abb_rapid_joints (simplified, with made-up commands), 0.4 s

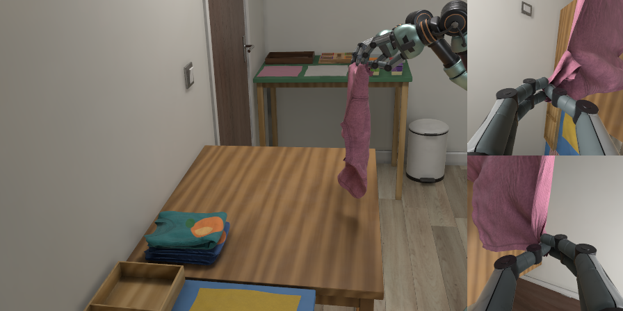R joints 21 -5 120 14 -82 -5, 631 -153 424, 83 30 -48, 50 0 86, 0, tips 0 -1 142, 12 2 143, -12 12 147. L joints 33 -6 121 12 -95 -2, 632 149 506, 83 -29 -48, -50 0 -86, 0, tips 0 7 146, 12 -3 146, -12 -5 146. Torso joints 851. Base. Camera 785 1587 861, 14 -91 -39, -99 -13 -7
T_ROB_R: MoveAbsJ [20.9,-4.5,119.7,13.9,-81.7,-5.0], v10, fine, tool0;
T_ROB_R: g_MoveTo 0.0;
T_ROB_R: Set_thumb [0.0,-0.8,142.4];
T_ROB_R: Set_index [11.5,1.7,143.1];
T_ROB_R: Set_middle [-11.5,11.9,146.7];
T_ROB_L: MoveAbsJ [33.4,-6.1,120.5,11.7,-94.6,-1.7], v10, fine, tool0;
T_ROB_L: g_MoveTo 0.0;
T_ROB_L: Set_thumb [0.0,7.3,145.9];
T_ROB_L: Set_index [11.5,-3.3,146.4];
T_ROB_L: Set_middle [-11.5,-5.1,146.3];
Set_torso [850.7];
Set_base [0.0,0.0,0.0];

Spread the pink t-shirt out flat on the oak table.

T_ROB_R: MoveAbsJ [21.1,-4.8,119.2,13.6,-81.6,-5.3], v300, fine, tool0;
T_ROB_R: Set_thumb [0.0,14.7,133.2];
T_ROB_R: Set_index [11.5,-5.6,139.5];
T_ROB_R: Set_middle [-11.5,-7.1,138.4];
T_ROB_L: MoveAbsJ [33.5,-5.5,120.0,12.2,-94.2,-1.4], v300, fine, tool0;
T_ROB_L: g_MoveTo 0.3;
T_ROB_L: Set_thumb [0.0,-17.5,131.6];
T_ROB_L: Set_index [11.5,14.4,137.0];
T_ROB_L: Set_middle [-11.5,12.5,136.9];
Set_base [-77.8,-62.4,0.0];
